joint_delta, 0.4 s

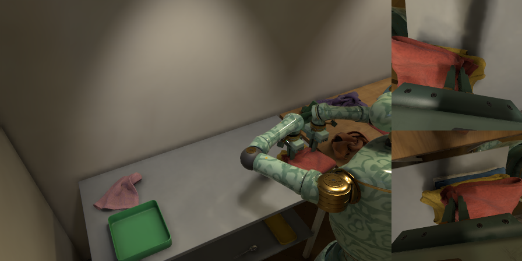R joints 81 24 -71 105 123 -126 30, 458 -63 96, -8 7 -99, -100 -2 7, 9. L joints 93 26 -85 104 121 -109 23, 463 63 98, -6 -7 -100, 100 1 -6, 9. Torso joints 242. Base. Camera -292 871 1152, 70 -30 -64, -43 -90 -6

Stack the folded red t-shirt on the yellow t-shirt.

R498500501499492502501515 L501499501494501499496540 B500500500
